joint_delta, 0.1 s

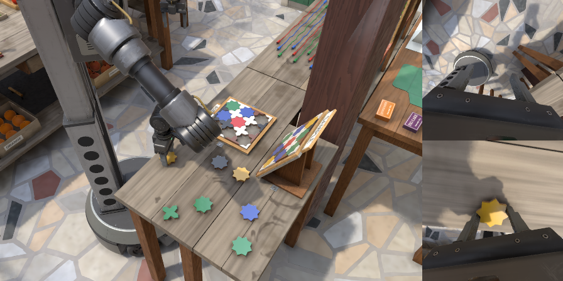R joints 48 41 -118 121 -49 -55 3, 196 -261 818, 0 0 -100, -44 -90 0, 60. L joints 79 64 -111 131 -68 -23 45, 319 379 983, 0 0 -100, 95 -30 0, 80. Torso joints 915. Base. Camera 192 -1136 1879, 13 65 -75, 98 -19 0

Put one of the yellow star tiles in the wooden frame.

R504500500508488499513488 B500500500
